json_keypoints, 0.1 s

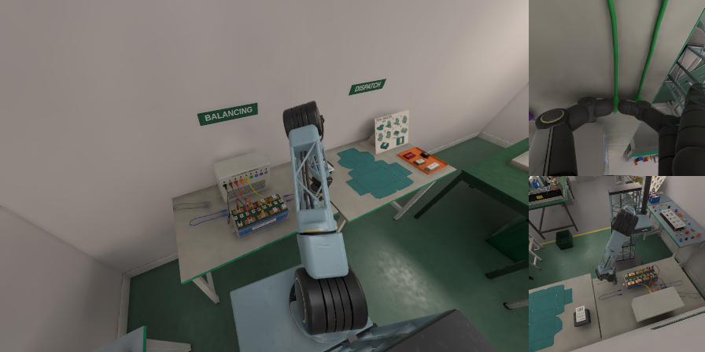R 504 -233 7, -16 39 -91, -99 -8 13, 5, tips 0 -17 157, 30 115 165, 0 11 159, -30 115 165. Camera 17 177 955, 67 -23 -71, -33 -94 0
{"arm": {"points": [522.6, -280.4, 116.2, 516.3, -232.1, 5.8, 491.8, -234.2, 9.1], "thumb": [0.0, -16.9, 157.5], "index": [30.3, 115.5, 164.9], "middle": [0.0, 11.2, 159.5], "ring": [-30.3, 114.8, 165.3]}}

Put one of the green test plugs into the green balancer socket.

{"arm": {"points": [521.7, -280.3, 116.5, 513.1, -232.0, 6.5, 493.3, -233.6, 9.1], "thumb": [0.0, -11.0, 154.4], "index": [30.3, 118.0, 162.2], "middle": [0.0, 2.2, 154.5], "ring": [-30.3, 118.0, 163.2]}}
